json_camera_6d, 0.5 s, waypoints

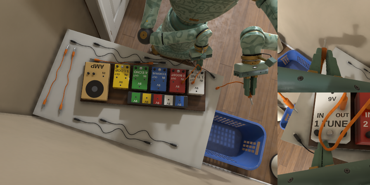R 340 -140 1129, 13 72 69, -98 19 -1, 0. L 446 -1 805, 13 95 30, -99 15 -4, 12. Base. Camera 1944, 0 -17 -98
{"right": {"position": [0.340, -0.140, 1.129], "rotation": [0.136, 0.673, -0.727, -0.982, 0.186, -0.012], "gripper": 0.000}, "left": {"position": [0.446, -0.001, 0.805], "rotation": [0.083, 0.289, -0.954, -0.988, 0.146, -0.042], "gripper": 0.012}, "base": [0.000, 0.000, 0.000]}

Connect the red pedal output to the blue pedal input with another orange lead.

{"right": {"position": [0.340, -0.132, 1.125], "rotation": [0.135, 0.673, -0.727, -0.983, 0.185, -0.011], "gripper": 0.005}, "left": {"position": [0.446, 0.000, 0.805], "rotation": [0.083, 0.290, -0.953, -0.988, 0.146, -0.042], "gripper": 0.000}, "base": [0.000, 0.000, 0.000]}
